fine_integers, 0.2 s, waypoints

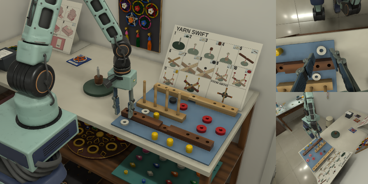R 330 -140 851, 1 -1 -100, -10 99 -1, 46. Base. Camera -554 -721 1610, 73 43 -54, 50 -86 0
33006,-13959,85076,-1625,31290,-92,4563,0,0,0

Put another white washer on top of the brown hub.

33039,-14060,83497,-1615,31277,-78,4563,-15,8,0
